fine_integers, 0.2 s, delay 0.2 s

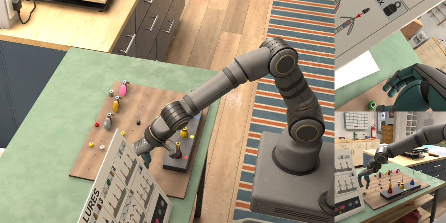R 507 248 58, 0 0 -100, 94 34 0, 23, tips 12 21 104, 21 57 105, 6 57 105. Base. Camera 215 1253 1232, 15 -72 -67, -97 -23 3
50697,24808,5765,-18102,-25670,64,2337,1215,2144,10417,2057,5749,10499,575,5732,10539,0,0,0

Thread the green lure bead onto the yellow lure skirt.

50621,24837,2281,-18106,-25663,63,1794,1315,2544,10417,1957,5449,10499,575,5332,10539,7,6,-2
